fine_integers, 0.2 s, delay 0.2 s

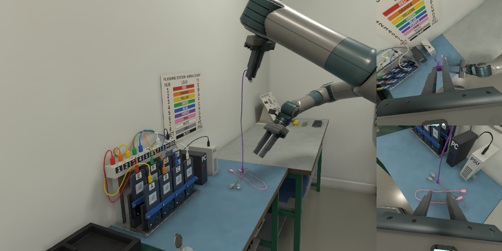R 571 -197 134, 46 44 -77, 69 -72 0, 46. L 587 -121 515, 36 -21 -91, -50 -86 0, 16. Base. Camera 223 1080 566, 49 -85 -21, -87 -49 -5
57111,-19663,13449,-25409,-10152,-9166,4593,58718,-12106,51521,28615,-7721,6253,1596,0,0,0

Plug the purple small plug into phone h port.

60386,-15056,8390,-25750,-10569,-8090,4593,58711,-12100,51530,28606,-7723,6259,0,-6,-1,-3
